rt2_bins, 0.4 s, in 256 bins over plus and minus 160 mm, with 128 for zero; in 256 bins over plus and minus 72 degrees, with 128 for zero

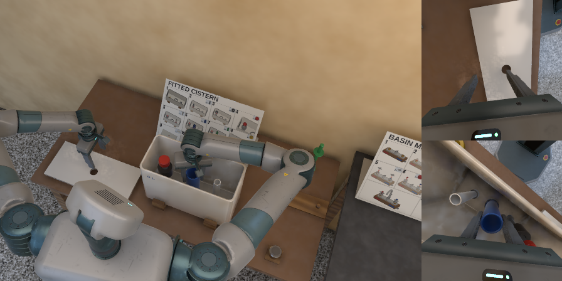R 495 -107 186, 0 0 -100, -32 95 0, 53. L 558 312 68, 0 0 -100, -99 16 0, 85. Base. Camera -211 -263 1643, 52 7 -85, 20 -98 4

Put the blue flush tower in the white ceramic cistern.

0 128 128 128 128 128 48 154 128 128 128 128 128 128 86 128 128 128
